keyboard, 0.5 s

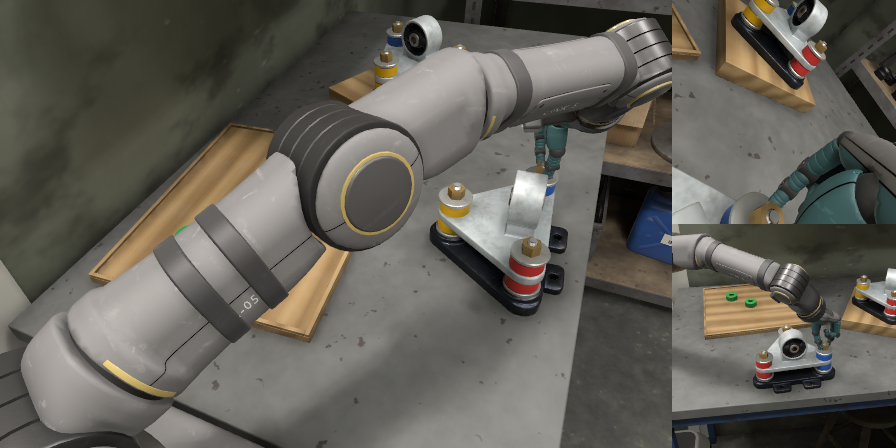R 250 419 561, 0 100 0, 3 0 100, 6, tips 11 26 105, 14 52 105, 6 37 60. Base. Camera 516, -4 67 74, 100 6 0

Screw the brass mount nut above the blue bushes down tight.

> z8 thumb -6 -17 4 index 1 17 4
